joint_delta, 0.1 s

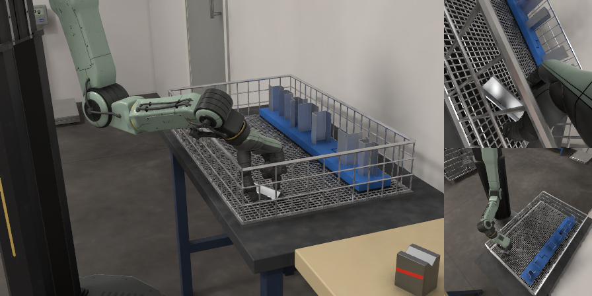R joints 25 7 96 34 -83 -83, 572 -107 40, 21 -15 -97, 57 82 0, 41, tips 19 15 148, 20 97 150, 8 52 90, -13 48 79. Torso joints 649. Base. Camera 709 -1371 644, -17 92 -36, 98 17 -4

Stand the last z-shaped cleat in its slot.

R500500501500500500493t500506500i500496500m500500499r500500499 B500500500
